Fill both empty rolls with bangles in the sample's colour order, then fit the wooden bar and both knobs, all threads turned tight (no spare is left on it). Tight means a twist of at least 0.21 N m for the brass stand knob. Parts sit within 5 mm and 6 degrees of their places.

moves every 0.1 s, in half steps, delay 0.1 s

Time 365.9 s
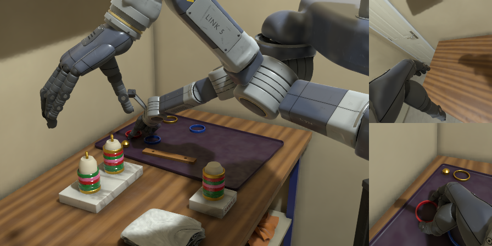C523 R449677637442579520533500595036t516512625i516581626m506544568r490540560l479539555e526602559 L459568421500600500595500530096t515512623i521394624m504394625r487393622l472396602e533570452

R504496498
R504492498
R502486498
R499478494e503484508
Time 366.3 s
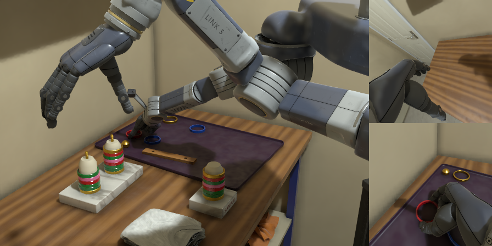C523 R449676637442579520533500595035t515513624i515582625m506544566r490541559l479540553e527601560 L459568421500600500595500530096t515512623i521394624m504394625r487393622l472396602e533570452

R499472490500498500500e507480511
R492466483500488500500e520478512
R482464470500476500500e526478515
R475466463500466500500e522478515
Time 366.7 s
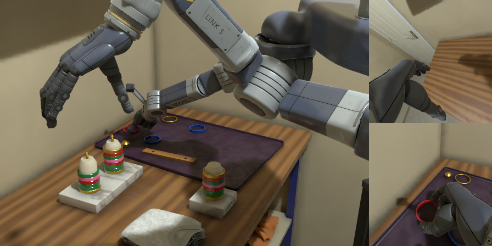C523 R447670634441579516527500596035t515513624i515582625m506544566r490541559l479540553e530597562 L459568421500600500595500530096t515512623i521394624m504394625r487393622l472396602e533570452

R472472457500464500500e519478510
R470474455500464502500e509478509
R468476454498464502500
R468478456498464500500
